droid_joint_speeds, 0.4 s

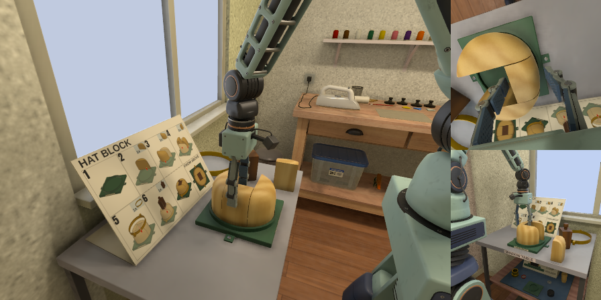R joints -16 30 -28 122 25 33 -32, 430 -59 121, 0 -1 -100, -4 100 -1, 73. Torso joints 427. Base. Camera 249 442 496, 36 -83 -43, -91 -41 2

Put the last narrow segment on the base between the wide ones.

[-0.10, -0.17, -0.11, -0.04, -0.16, 0.19, 0.14, 0.47, 0.000, 0.000, 0.000, 0.000]
